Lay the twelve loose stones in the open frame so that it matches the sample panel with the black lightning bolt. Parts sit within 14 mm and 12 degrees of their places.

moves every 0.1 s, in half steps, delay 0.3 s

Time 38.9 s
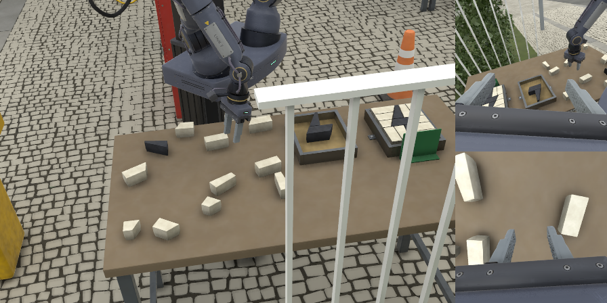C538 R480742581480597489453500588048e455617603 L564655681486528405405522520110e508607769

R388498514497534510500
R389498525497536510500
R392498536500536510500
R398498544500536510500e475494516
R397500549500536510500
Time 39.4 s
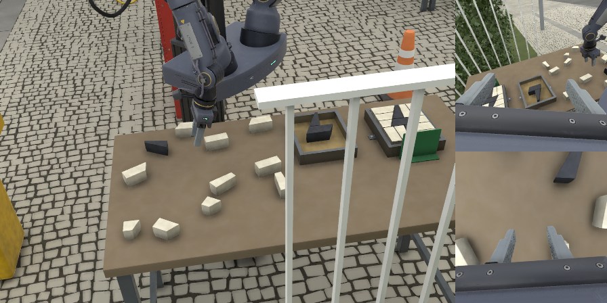C538 R451742581470595494482500598048e448614608 L564655681486528405405522520110e508607769

R411504548500532510500
R428506541500526507500
R450512530502518506500
R466514518501512504500
R484512509
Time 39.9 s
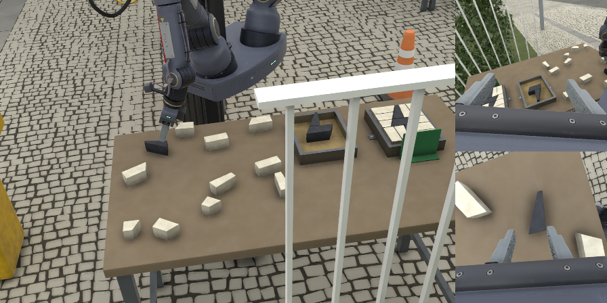C538 R425742592463593505513500599048e442613612 L563655681486528405405522520110e508607769

R495504504500504500500
hold
R500498500
hold
hold
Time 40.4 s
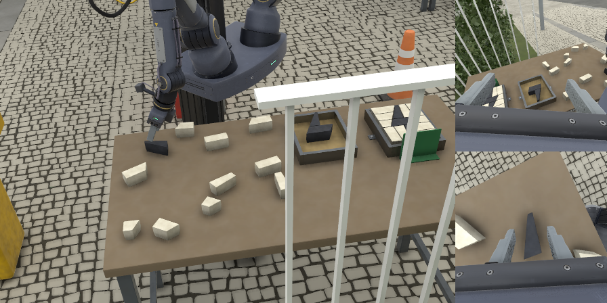C538 R418745596461592509523500597048e441615609 L563655681486528405405522520110e508607769

R501500502
hold
hold
R501498502
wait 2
R488498497499508498500
R473498490498520494500
R455498486496532488500
R442498483494540485500
